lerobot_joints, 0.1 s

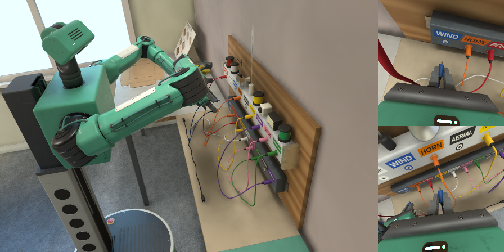R joints 110 0 -102 93 -105 87 -73, 590 110 273, 56 -13 -82, -21 -98 1, 12. L joints 96 56 -115 115 47 -56 77, 625 288 105, 58 0 -82, 1 -100 1, 12. Torso joints 630. Base. Camera 378 -1018 913, 6 83 -56, 98 -15 -10
{"right_j1.pos": 109.6, "right_j2.pos": -0.3, "right_j3.pos": -102.0, "right_j4.pos": 93.4, "right_j5.pos": -104.8, "right_j6.pos": 86.7, "right_j7.pos": -73.3, "right_grip.pos": 11, "left_j1.pos": 95.8, "left_j2.pos": 56.4, "left_j3.pos": -115.5, "left_j4.pos": 115.2, "left_j5.pos": 47.0, "left_j6.pos": -56.4, "left_j7.pos": 77.4, "left_grip.pos": 11, "t1.pos": 630.1, "forward.pos": 0.0, "left.pos": 0.0, "turn_left.pos": 0.0}

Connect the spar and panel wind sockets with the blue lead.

{"right_j1.pos": 107.9, "right_j2.pos": -2.9, "right_j3.pos": -101.7, "right_j4.pos": 85.8, "right_j5.pos": -107.0, "right_j6.pos": 80.4, "right_j7.pos": -85.0, "right_grip.pos": 0, "left_j1.pos": 96.0, "left_j2.pos": 54.2, "left_j3.pos": -115.9, "left_j4.pos": 111.0, "left_j5.pos": 48.6, "left_j6.pos": -54.5, "left_j7.pos": 76.0, "left_grip.pos": 0, "t1.pos": 632.6, "forward.pos": -0.1, "left.pos": 0.1, "turn_left.pos": 0.0}
